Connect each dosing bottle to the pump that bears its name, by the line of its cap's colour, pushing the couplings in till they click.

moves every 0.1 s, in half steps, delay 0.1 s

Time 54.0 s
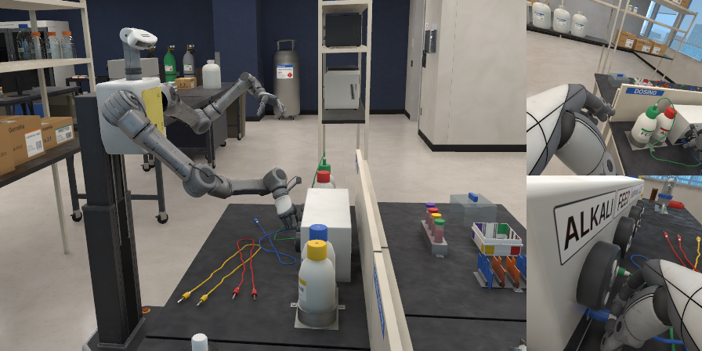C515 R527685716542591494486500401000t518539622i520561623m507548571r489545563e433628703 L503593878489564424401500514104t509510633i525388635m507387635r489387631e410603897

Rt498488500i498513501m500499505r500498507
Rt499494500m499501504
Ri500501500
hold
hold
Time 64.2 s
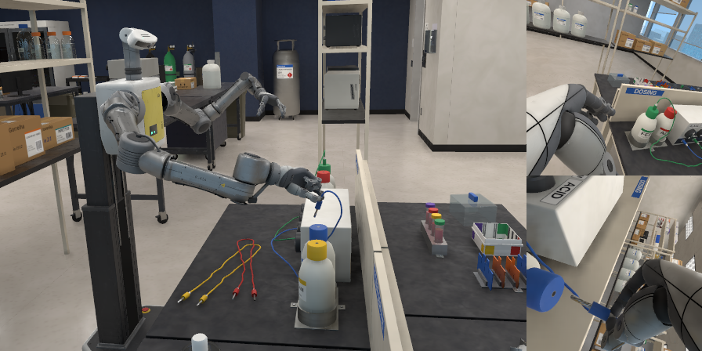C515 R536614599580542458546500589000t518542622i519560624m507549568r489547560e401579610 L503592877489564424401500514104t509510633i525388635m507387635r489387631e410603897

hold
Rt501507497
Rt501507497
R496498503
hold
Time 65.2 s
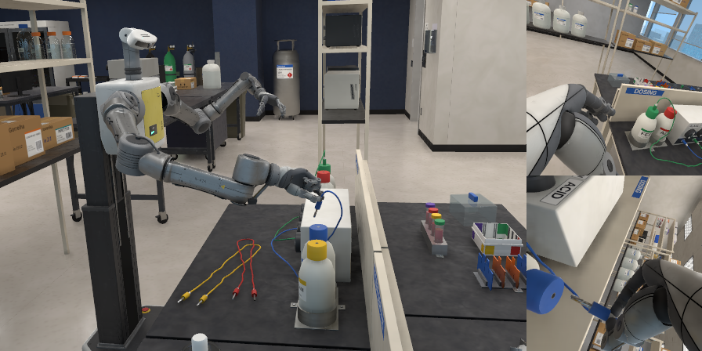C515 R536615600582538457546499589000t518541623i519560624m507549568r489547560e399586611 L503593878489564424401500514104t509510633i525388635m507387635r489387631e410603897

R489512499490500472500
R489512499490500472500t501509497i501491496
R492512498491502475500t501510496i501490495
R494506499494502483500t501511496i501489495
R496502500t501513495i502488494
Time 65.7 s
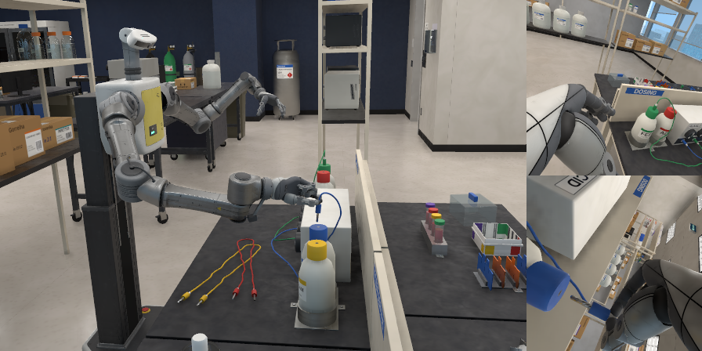C515 R534618599588515455546496589000t518541623i519560624m507549568r489547560e395606619 L503592877489564424401500514104t509510633i525388635m507387635r489387631e410603897

Rt501511496i502489495
Rt501507498i502493497
Rt501507498i501494497
hold
R496498498
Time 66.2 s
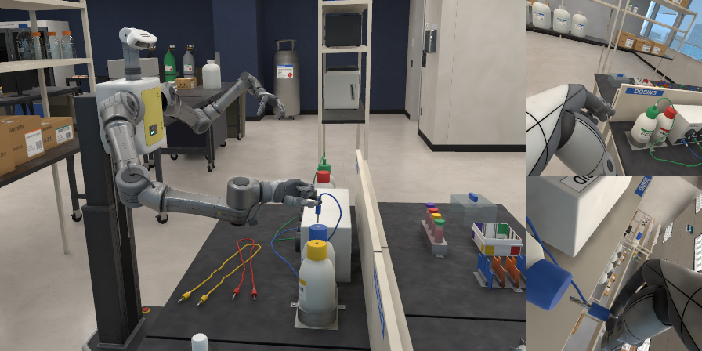C515 R534617599588513455546496589000t518541623i520560624m507549568r489547560e395607619 L503592877489564424401500514104t509510633i525388635m507387635r489387631e410603897

R496496498
hold
hold
hold
R496502500
R493508501
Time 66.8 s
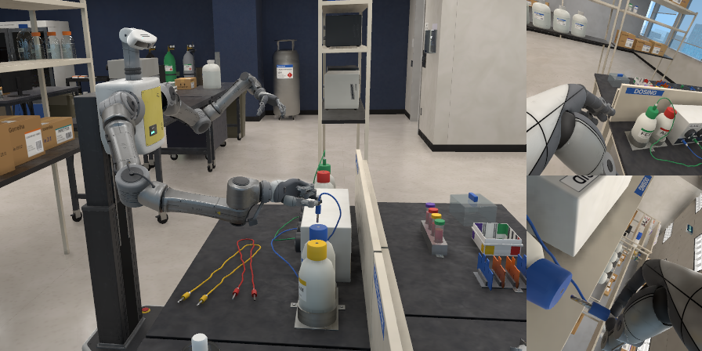C515 R534617599588513455546496589000t518541623i519560624m507549568r489547560e395607619 L503592877489564424401500514104t509510633i525388635m507387635r489387631e410603897

R493510501
R494510499
R496510500
R497512501
R498512499
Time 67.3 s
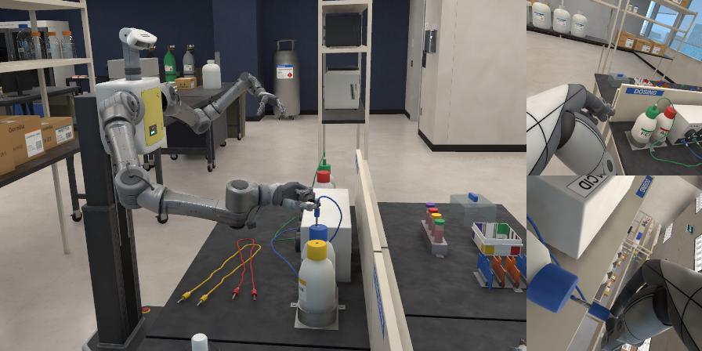C515 R533620599588513455546496589000t518541623i519560624m507549568r489547560e394609620 L503592877489564424401500514104t509510633i525388635m507387635r489387631e410603897

R498512499
Rt501509497i502492496
R498510499t501510496i502490495
Rt501511495i502489494
Rt501513495i502488494
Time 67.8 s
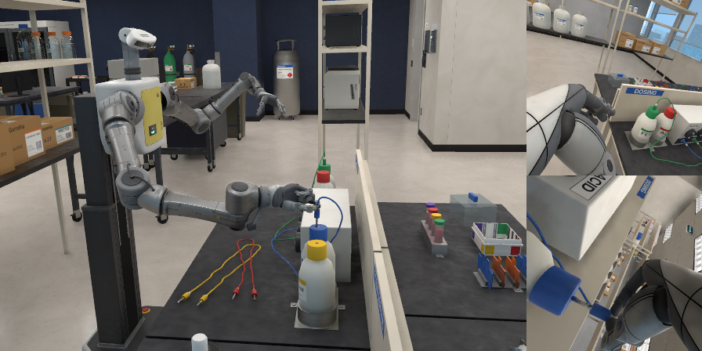C515 R533621599588513455546496589000t518541623i519560624m507549568r489547560e395610621 L503593878490564424401500514104t509510633i525388635m507387635r489387631e410603897

Rt502514494i503487493
Rt502514494i503486493
R496508498t501514494
R496502498t501514494
R499494497t502513494
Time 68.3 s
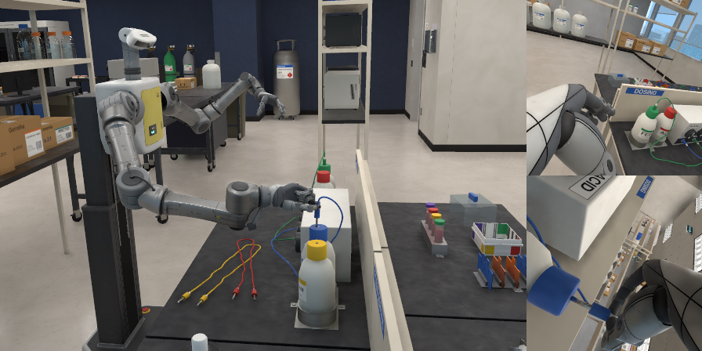C515 R533621600588513455546496589000t518542622i522560624m507549568r489547560e395609621 L503593878490564424401500514104t509510633i525388635m507387635r489387631e410603897

R506492497t501513494
R513494498499500497500t501513494
R509500500t501509497i498490495
R502508501t501506498i498493496
R497510501
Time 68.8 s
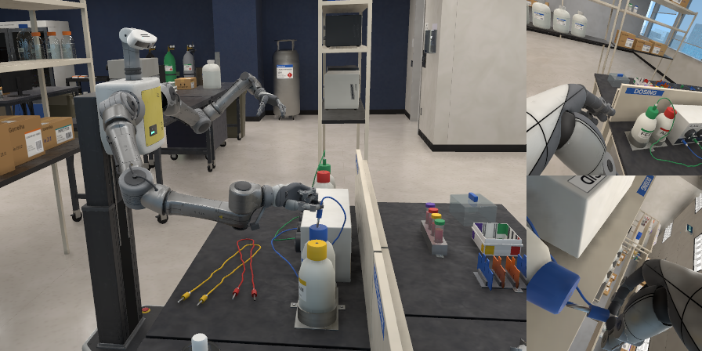C515 R536621599588512455546496589000t518542622i520560624m507549568r489547560e397610622 L503592877489564424401500514104t509510633i525388635m507387635r489387631e410603897

R497512501t501507498
hold
R498502499
hold
hold
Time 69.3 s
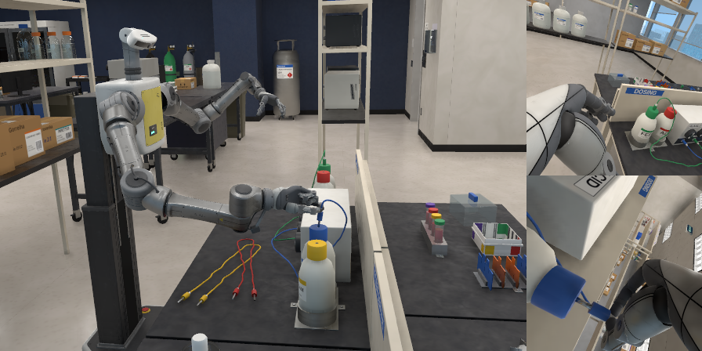C515 R536623599588512455546496589000t518541623i520560624m507549568r489547560e397611623 L503592877489564424401500514104t509510633i525388635m507387635r489387631e410603897

hold
hold
R494500499501500494500
R491502500501500487500
R488504500500500484500
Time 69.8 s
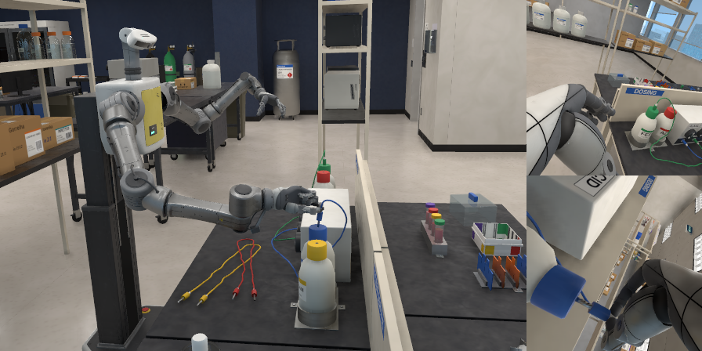C515 R535623599589510455546494589000t518541623i520560624m507549568r489547560e397614625 L503592877489564424401500514104t509510633i525388635m507387635r489387631e410603897

R488506500499500486500t501509497i501492496
R491512500500500491500t501510496i501490495
R496518500t501511495
R498522499t501512495i502488494
R497528496t502514494i503487493
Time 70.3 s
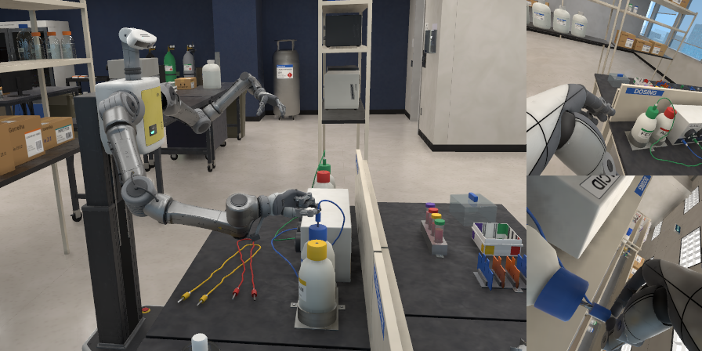C515 R534624600589502455545490589000t518541623i519560624m507549568r489547560e397619629 L503592878490564424401500514104t509510633i525388635m507387635r489387631e410603897

R499532497t502514494
R498532499t502514494
R496540498t502514494i501486492
R497546496t501514494
R500546496t502514494
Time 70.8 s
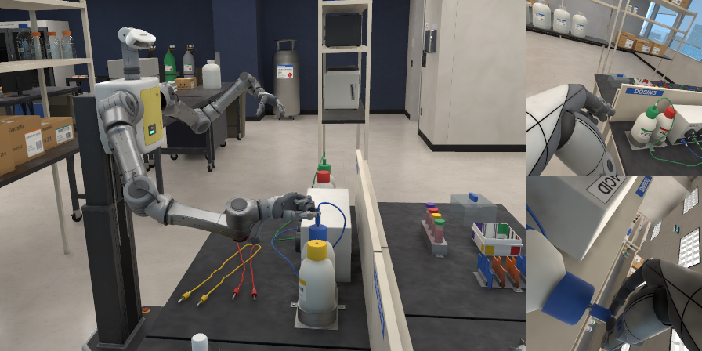C515 R533626600589501455545490589000t518541623i522560624m507549568r489547560e399620630 L503592878490564424401500514104t509510633i525388635m507387635r489387631e410603897

R499544497t501514494
R498518499t502514494
R496510500t502515494
R496502500t502514494
R496498500t502514494
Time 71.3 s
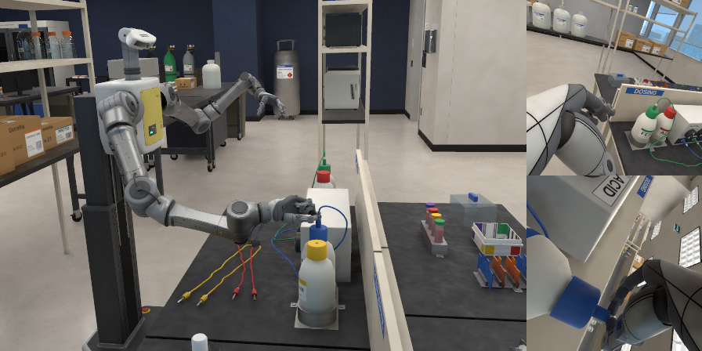C515 R534628599589503455545490589000t518541623i523559624m507549568r489547560e398620630 L503593878489564424401500514104t509510633i525388635m507387635r489387631e410603897

R496498500t501514494
R496498500498500499500t501514495
Rt501514495i498487493
Rt501514495
Rt502514494
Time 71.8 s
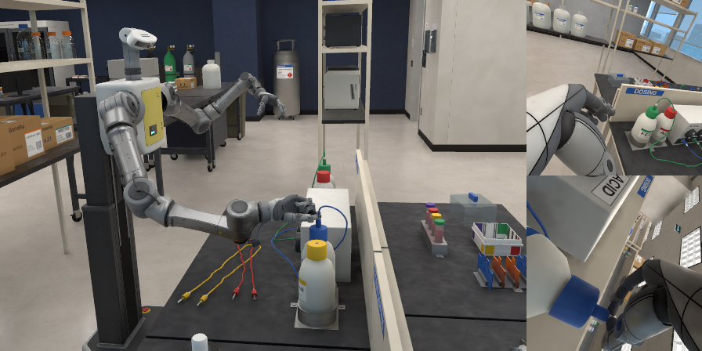C515 R534628599589502455545490589000t518542623i520559624m507549568r489547560e397621630 L503592878490564424401500514104t509510633i525388635m507387635r489387631e410603897

Rt501510496i502492496
R498496499t501506498i501495498m500500501r500499501
Rm500500502
R498496499r500499502
Rt501507497m500499502
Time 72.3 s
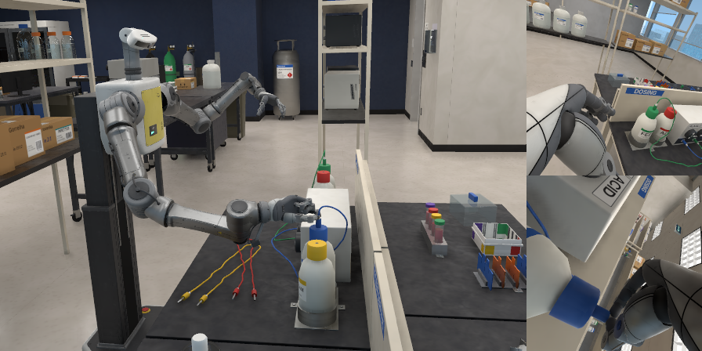C515 R534628599589502455545490589000t518541623i519559624m507549569r489546561e397620630 L503592877489564424401500514104t509510633i525388635m507387635r489387631e410603897

Rt501507497m500499502r500499502
Rt501507497m500499502r500499502
Rm500500502r500499502
Rm500500502r500500502 Lm500501500
Rm500500502r500500502 Li497500500m499516499r500509501
Li494500500m498543486r499540495
Li493500500m500558462r500566467
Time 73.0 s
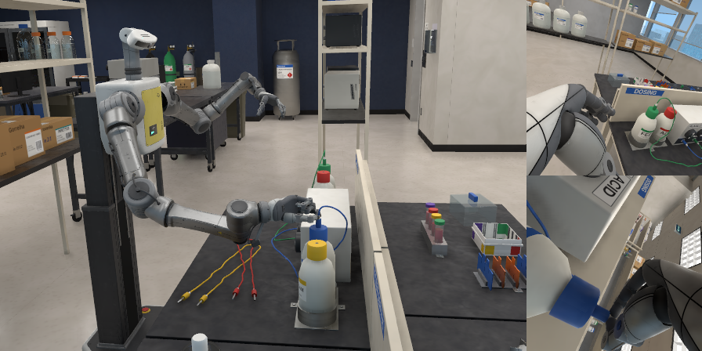C515 R534628599589502455545490589000t518541623i519559624m507547573r489545565e397620630 L503592877489564424401500514101t509510633i523388635m506399635r489393632e410603897

Li495500500m501544450r500555446
Li497500500m502520462r502526452
Lr501504473
Lm500501495
Lr500499496
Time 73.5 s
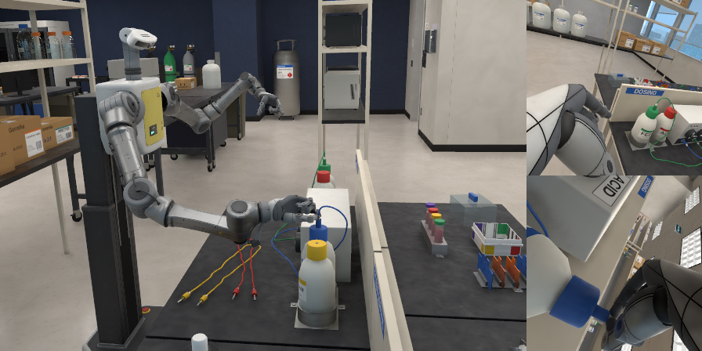C515 R534628599589502455545490589000t518541623i519559624m507547573r489545566e397620630 L503592877489564424401500514073t509510633i516389635m506453581r489457574e410603897

R497498501
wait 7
Rt501507498m500500501
Rt500501499i500501499m500500502r500499502
Rt499492499i499510499m499500505r500499504
Rt498486499i498515500m499500506r500499505
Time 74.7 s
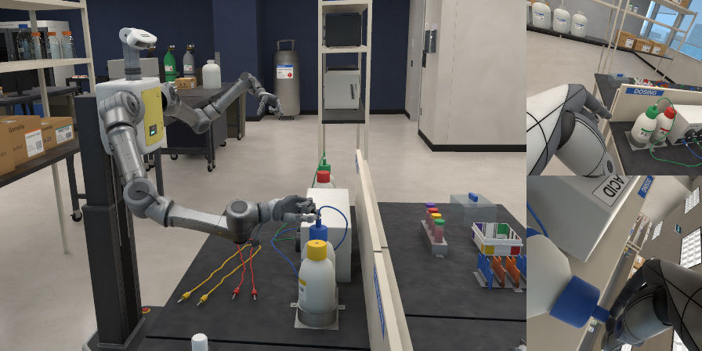C515 R534628599589502455545490589000t518539623i519561623m507547576r489544568e397620630 L503592877489564424401500514073t509510633i516389635m506453581r489456572e410603897

Rt498487499i498514500m500499504
Rt499492500m500500502
hold
hold
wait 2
R493498501
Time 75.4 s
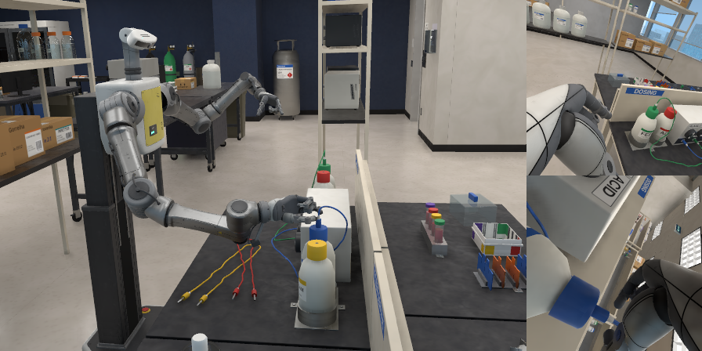C515 R534628599589502455545490589018t516526622i517575623m507547580r489544571e397620630 L503592878489564424401500514073t509510633i516389635m506453581r489456572e410603897

R476496510
R455492519
R427486528
R407478533
R395470533
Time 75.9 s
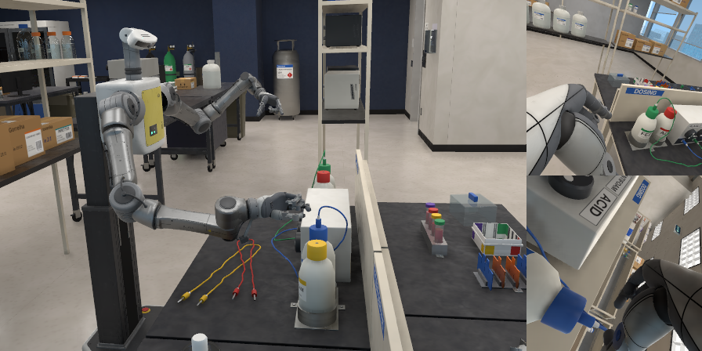C515 R523626604589503455545490589018t516526622i517575623m507547580r489544571e387623628 L503593877489564424401500514073t509510633i516389635m506453581r489456572e410603897

R394462531
R396458527
R397454526
R396456523
R395462520
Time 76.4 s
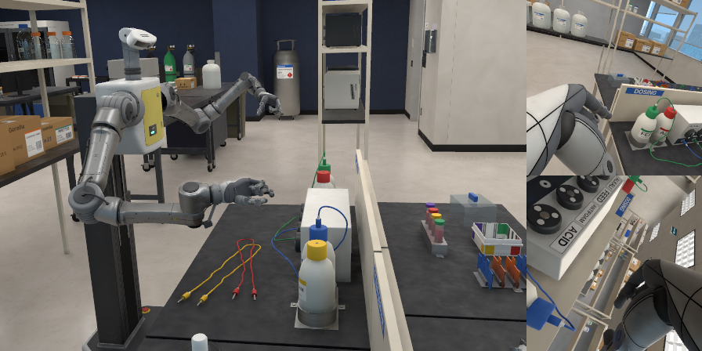C515 R493615613589503455545490589018t516526622i517575623m507547580r489544571e352620623 L503592878489564424401500514073t509510633i516389635m506453581r489456572e410603897

R404472516
R424484510
R459494505
R486498501
hold
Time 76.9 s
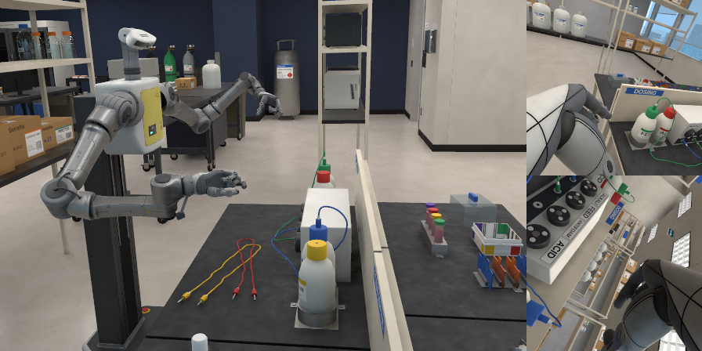C515 R477611616589503455545490589018t516526622i517575623m507547580r489544571e336617625 L503592878490564424401500514073t509510633i516389635m506453581r489456572e410603897

hold
hold
hold
R496500498
hold
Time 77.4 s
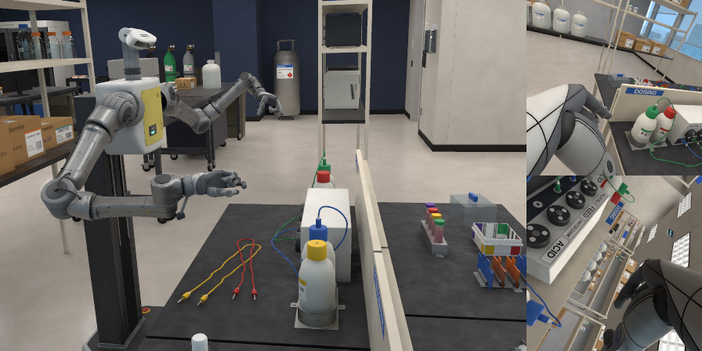C515 R477611615589502455545490589018t516526622i517575623m507547580r489544571e336618625 L503592877489564424401500514073t509510633i516389635m506453581r489456572e410603897

hold
hold
B500497500
B500491500
R496500498 B500481500
B500472500
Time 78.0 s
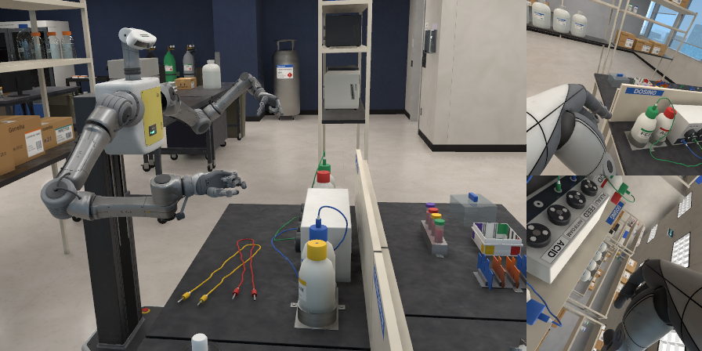C515 R477611614589502455545491589018t516526622i517575623m507547580r489544571e336618622 L503593876489564424401500514073t509510633i516389635m506453581r489456572e410603893

B500462499
B500454499
B499447499
B499442499
B499437499
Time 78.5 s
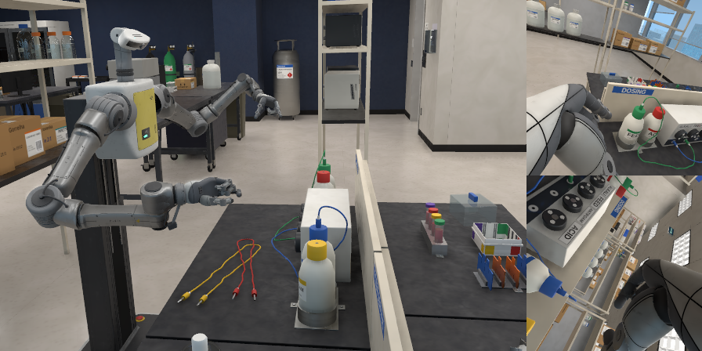C515 R473611590589502455545490589018t516526622i517575623m507547580r489544571e331618598 L500593852489564424401500514073t509510633i516389635m506453581r489456572e406603869

B500432499
B500430499
B500428499
B499429499
B499430499
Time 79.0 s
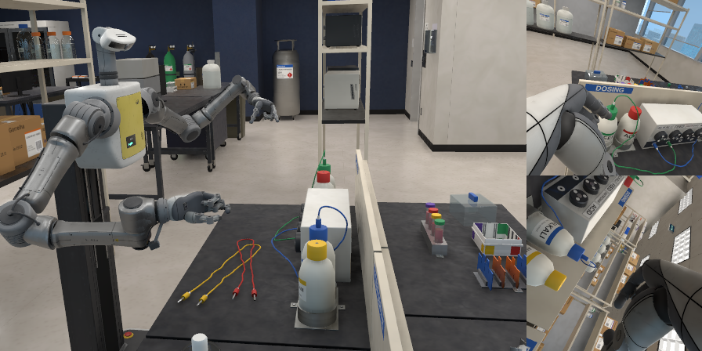C515 R467612554589502454546490588018t516526622i517575623m507547580r489544571e326618561 L495593816489564424401500515073t509510633i516389635m506453581r489456572e402603832

B499433499
B500437499
B500443499
B500449499
B500456499
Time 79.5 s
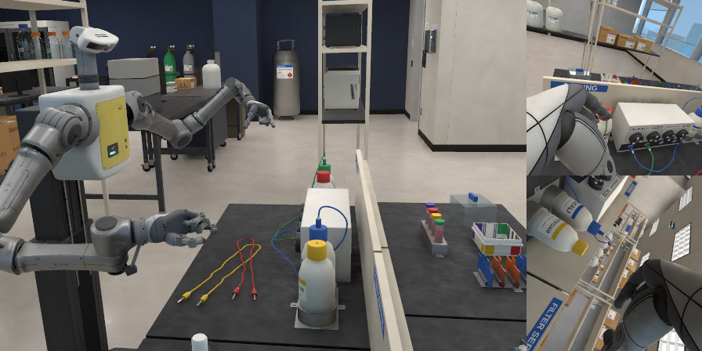C515 R462612523589502454546490588018t516526622i517575623m507547580r489544571e321618535 L490592784489564424401500515073t509510633i516389635m506453581r489456572e398603805

B500465499
B499474500
B499483500
B500492500
hold
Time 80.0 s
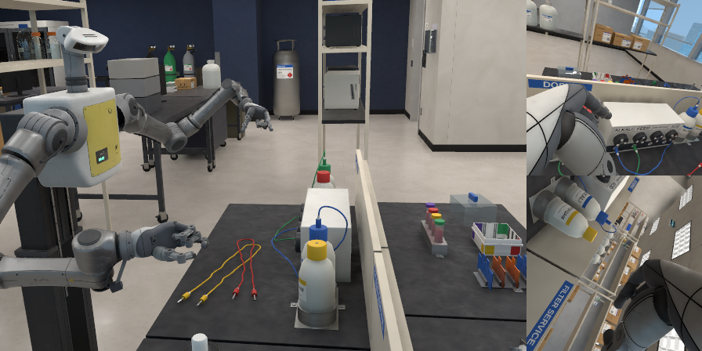C515 R459612505589502454546490588018t516526622i517575623m507547580r489544571e318618517 L488592767489564424401500515073t509510633i516389635m506453581r489456572e395603788

hold
hold
hold
hold
hold
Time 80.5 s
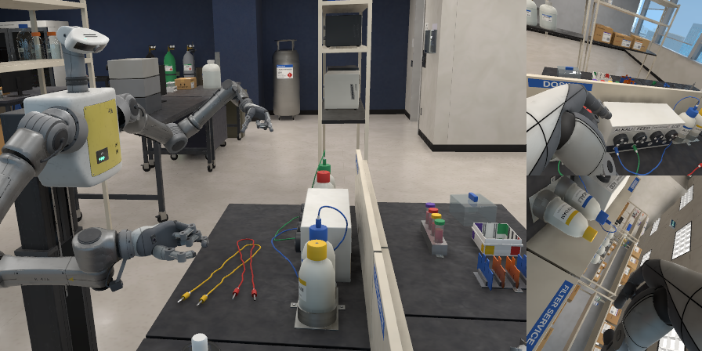C515 R459611506589502454546490588018t516526622i517575623m507547580r489544571e318618518 L488593768489564424401500515073t509510633i516389635m506453581r489456572e395603788

hold
hold
R486482492 L495512472503498504500t501497501i500502501
R472462480 L492528441504494509500t501493501i500505501
R456440469 L488540414506490515500t502490501i500508501
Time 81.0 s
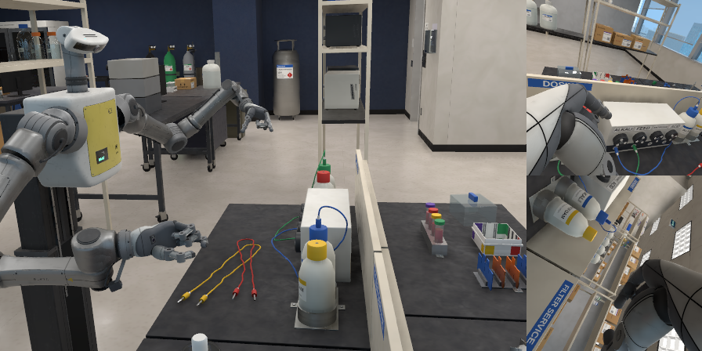C515 R457609505589502454546490588018t516526622i517575623m507547580r489544571e315615516 L488595764488565425401498514071t509509633i516391635m506453581r489456572e394606787

R448424462 L486544401506488515500t502490500i500509500
R450426463 L487550395506488517500t502491500i500510500
R457438470 L489552396508488518500t502491498i500510497
R476464482 L491552397508488518500t502490494i500510493e504528480
R491486495 L491552397508488518500t503490491i500510491e511530476
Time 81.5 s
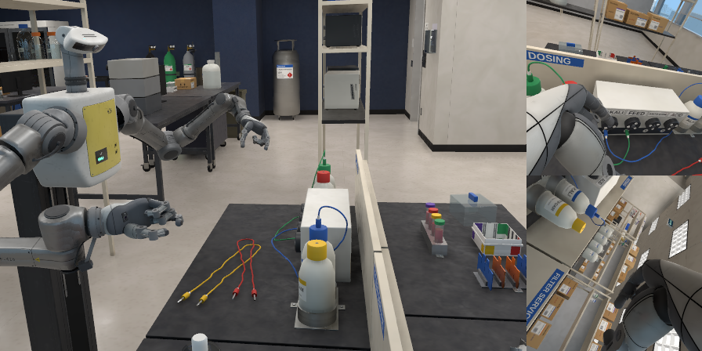C515 R446593497589503454546490588018t516526622i517575623m507547580r489544571e307602512 L485606740486567427401484504048t511494634i516405635m506453581r489456572e390612785

L491550397507486520500t503490490i500509491e518526476
L488550397508486518500t502491494i500509495e524524472
L486550397513488514500t502491497i501509497e530526466
L486548397518488510500i500503499
L487548395522488505500t501496500i501503500
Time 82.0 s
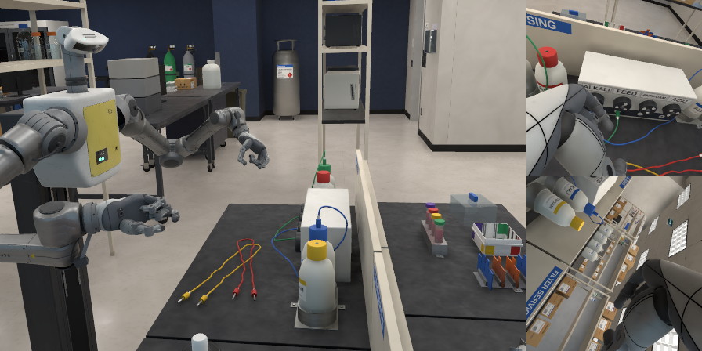C515 R446592496589502454546490588018t516526622i517575623m507547580r489544571e306601512 L483620713483571432406468490024t515478623i517422624m506453581r489456572e395619778

L489550396524490502500t498505503i500504499m500500499r500500499
L489550396522496498500t499494500i502515495m500500497r500500497
L487550395518502492500t500503499i500501500m501500500r500501500
L486550397513508484500t500501498m500500501r500500501
L486550397511514481500t500500499
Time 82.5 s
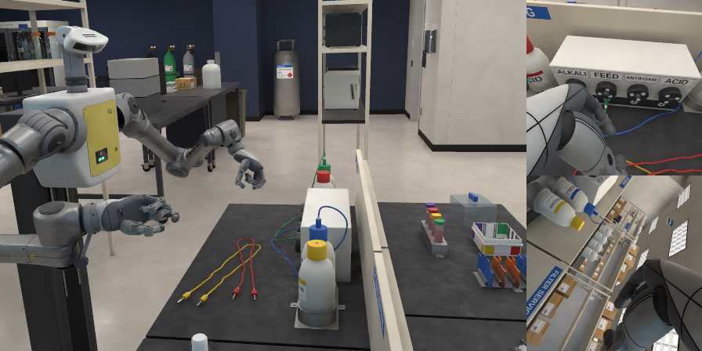C515 R446592496589502454546490588018t516526622i517575623m507547580r489544571e306601512 L480636683487584447406473479018t515475623i518430622m507453579r489457570e407629760

L485550398508516482500
L488550397505516482500
L489552400501518485500t500498500
L489552400498522487500
L489552400494524490500
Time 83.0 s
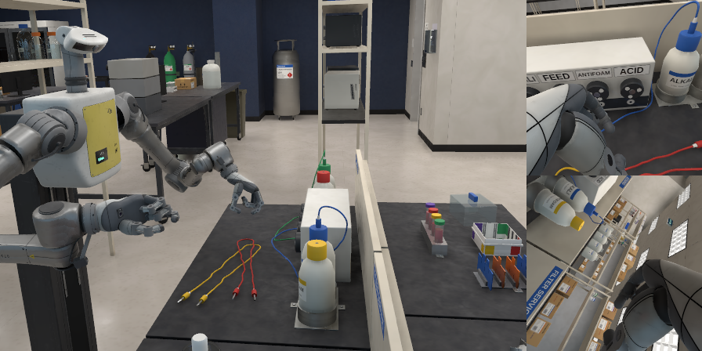C515 R446592495589502454546490588018t516526622i517575623m507547580r489544571e306601512 L477650655493588454401488493018t516474622i517426623m506453580r489456571e409638743

L489554400494524490500
L489558405494522490500e501518448
L489562407493520492500
L491572417495520493500
L491578429495518493500
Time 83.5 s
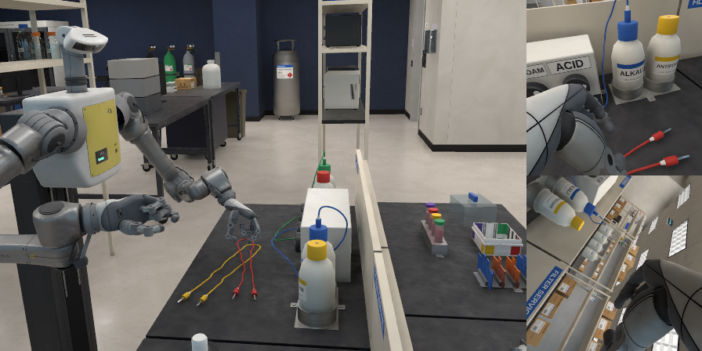C515 R446592496589502454546490588018t516526622i517575623m507547580r489544571e306601512 L474665629490587452401496514018t516473622i517426623m506453580r489456571e409643729

L495576451497512494500
L497566473
L496540491498502499500
hold
hold
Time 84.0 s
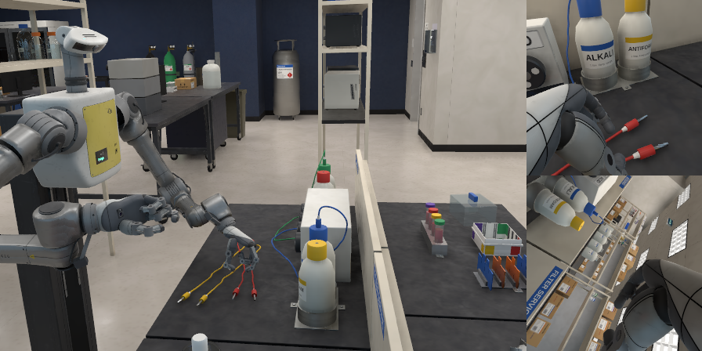C515 R446592496589502454546490588018t516526622i517575623m507547580r489544571e306601512 L473681619489587452402500522018t516473622i517426623m506453580r489456571e405646723

hold
hold
hold
L500498504
R498496504 L501498507
hold
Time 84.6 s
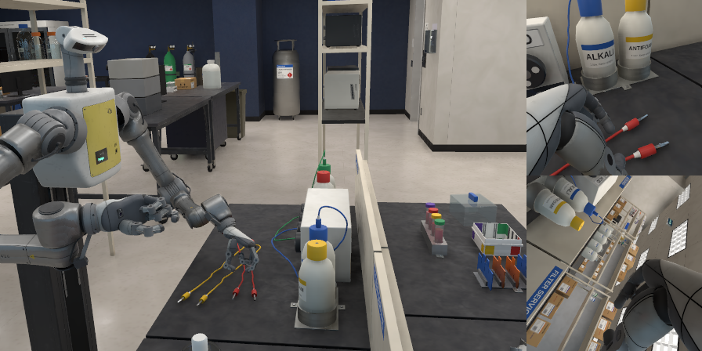C515 R446592496589502454546490588018t516526622i517575623m507547580r489544571e306601512 L473681619489587452402500522018t516473622i517426623m506453580r489456571e405646724

hold
R498498504
hold
L497510494t500497500i500503500
L494528483500498500500t501495500i501505500e494506478
L489542474500496500500e486510467
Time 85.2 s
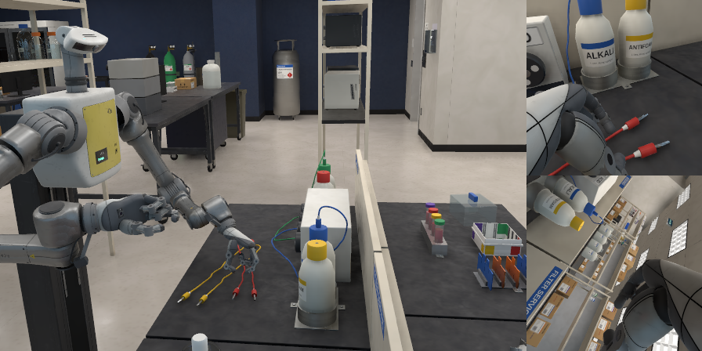C515 R446592496589502454546490588018t516526622i517575623m507547580r489544571e306601512 L473683618489587452402500521014t516471622i518428624m506453580r489456571e405647722

L489548471501496498500t501493498i501507497m500500499r500500499e483514461
L488544473t500499500i499501500m500500501r501500500
L490534481t500495499i500505499m500500499r500500499
L494520490t500502501i500498502m500500501r500500501
Li500499501
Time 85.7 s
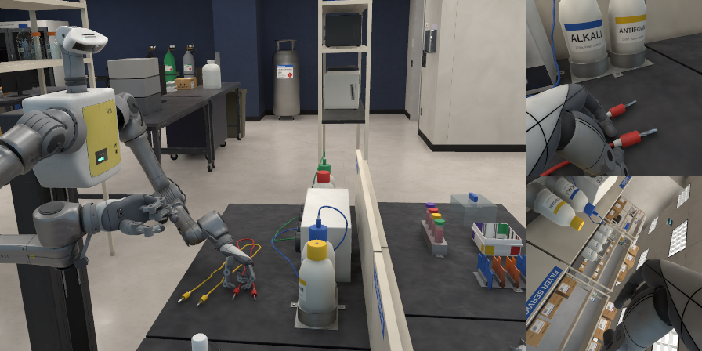C515 R446592496589502454546490588018t516526622i517575623m507547580r489544571e306601512 L471693612490587452402500520006t517465621i518433623m507453579r489456571e401649715

hold
Li499498501
Lt499503501i499498501
Lt500498501i500502501
L500502504t500497501i500504501
Lt500496501
Lt501495500i501505500
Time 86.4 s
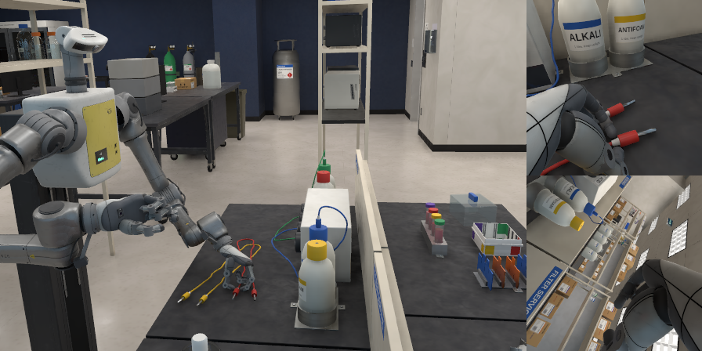C515 R446592496589502454546490588018t516526622i517575623m507547580r489544571e306601512 L471693611491587452402501520004t517464622i519434624m507453580r489456572e401649714

Lt501495500i501505500
L501502503t501495500i501505500
Lt500499500i499502500
Lt500496499i500504498m500500499r500500499
L498488504502498501500t501491497i501508496m500500497r500500497
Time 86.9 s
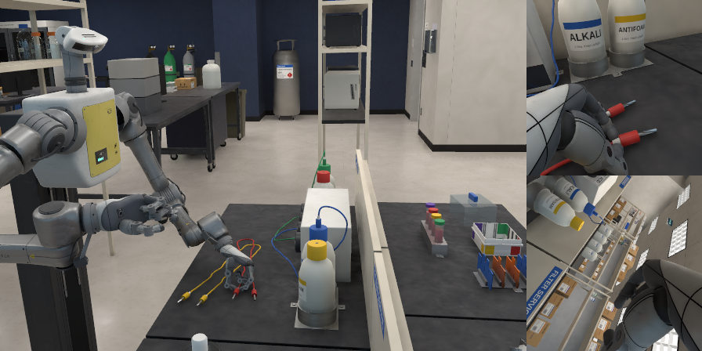C515 R446592496589502454546490588018t516526622i517575623m507547580r489544571e306601512 L471693611491587452402500520000t518461622i519439624m507453580r489456572e401649714

L498464504502494501500t501487495i502511494m500500496
L500442504500482500500t501489496i502510495r500500497e498500495
L500434509498466499500t500493498i501506498m500500497r500500497e501500494
L500438516498456499500t500492497i501507497m500500497r500500497e507498492
L506444526500452500500t501491497i502509496m500500497r500500497e515494494
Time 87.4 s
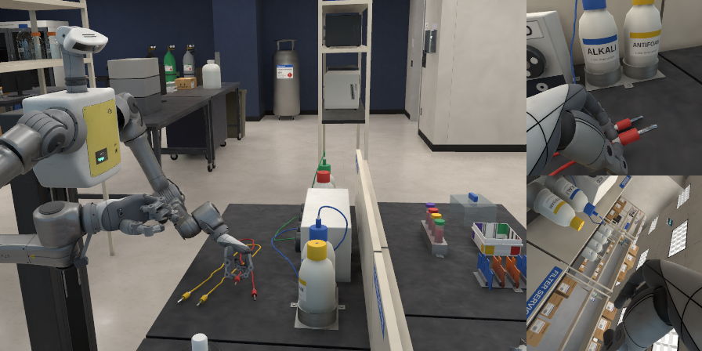C515 R446592496589502454546490588018t516526622i517575623m507547580r489544571e306601512 L472681613501587451400500498000t518459622i519440624m507453575r489456567e401649714

L513456535500452500500t501489496i502511495m500500497r500499497e512494491
L518470542500452500500t501488495i502512494m500500497r500499497e514494492
L519482545500452500500t501487495m500500497r500499497e511496488
L521490546501452498500t501487495m500500497r500499497e498502478
L521498546501452498500t501487495m500499498e486508467
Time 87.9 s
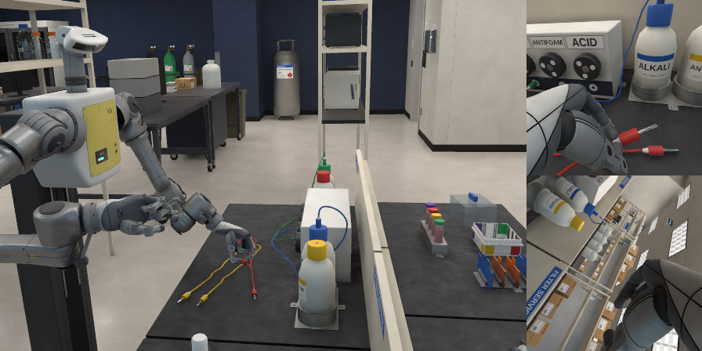C515 R446592496589502454546490588018t516526622i517575623m507547580r489544571e306601512 L477674623522587455410500456000t518459622i519440623m507453570r489455562e403649711

L521504546500452500500t501487495m500499498r500499499e484508462
L521506546500452500500t501487495i502512494m500498499r500499499e488504459
L522508547500450500500t501487495m500499499e492502457
L523510545500450500500t501487495e497498455
L526512544503452499500t501487495
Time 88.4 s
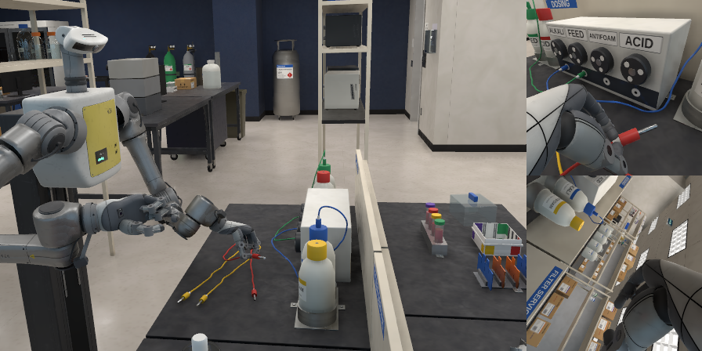C515 R446592496589502454546490588018t516526622i517575623m507547580r489544571e306601512 L484675635539587468437499422000t518459622i519440624m507451568r489454560e399650702

L531514540503452499500t501487495
L535518535500452500500t501487495
L541522529500452500500t501487495e536478447
L547528523500452500500t501487495e560466453
L550528514501460498500t501487495e569460462
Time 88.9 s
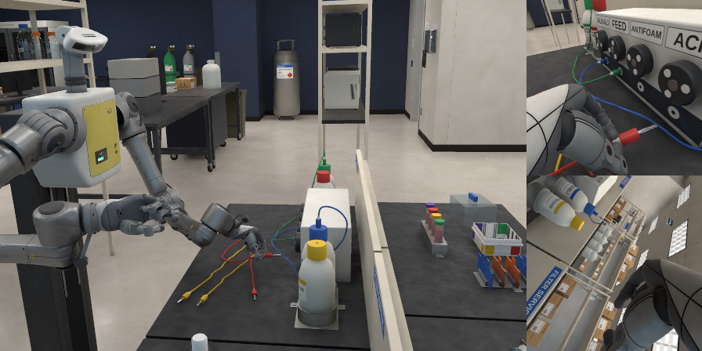C515 R446592496589502454546490588018t516526622i517575623m507547580r489544571e306601512 L495681644548587488475500403000t518459622i519440624m507451568r489454560e406646690

L547528505500476500500t501487495e562462475
L533520502t501487495e543474487
L515508501500498500500t501487494e521488495
Lt501487494e506496497
Lt501491497i502509496
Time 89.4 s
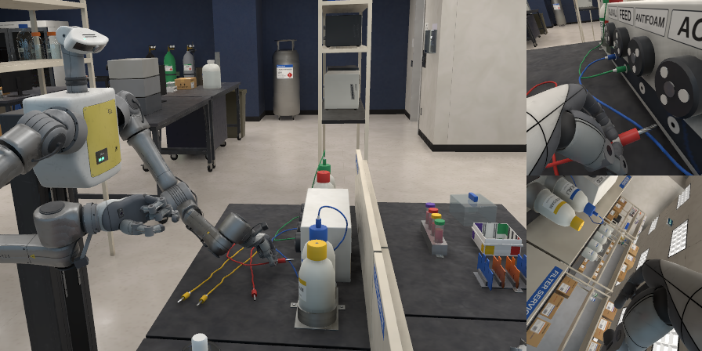C515 R446592496589502454546490588018t516526622i517575623m507547580r489544571e306601512 L502686645550587494486501401000t518459622i519440624m507451568r489454560e415640686

Lt500494498i501506497
hold
Lt501494498
L497500501
hold
